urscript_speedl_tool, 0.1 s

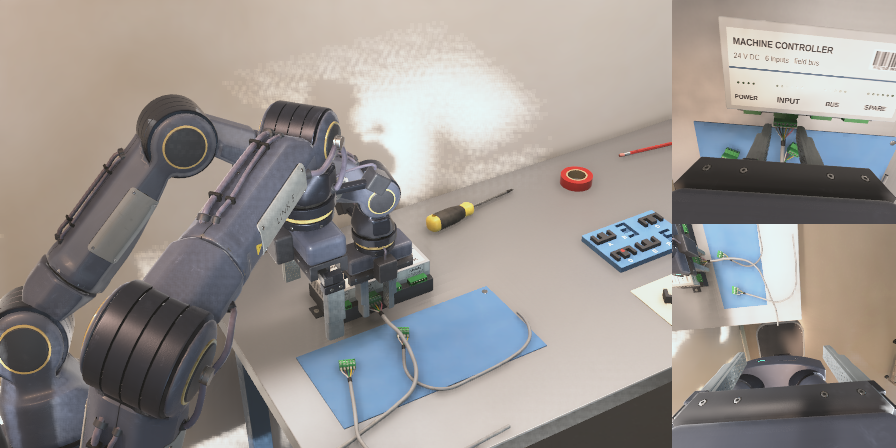R -62 725 860, 0 100 0, 45 0 -90, 110. L 20 1001 1167, 0 100 -1, 90 0 44, 35. Camera 1892, -3 58 81, 100 5 0

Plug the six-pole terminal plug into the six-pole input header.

speedl(in_tool([0.000, 0.000, 0.000, 0.00, 0.00, 0.00]), a=5) # right
rq_move(0) # right
speedl(in_tool([-0.004, -0.003, -0.001, 0.01, 0.01, 0.04]), a=5) # left
rq_move(202) # left
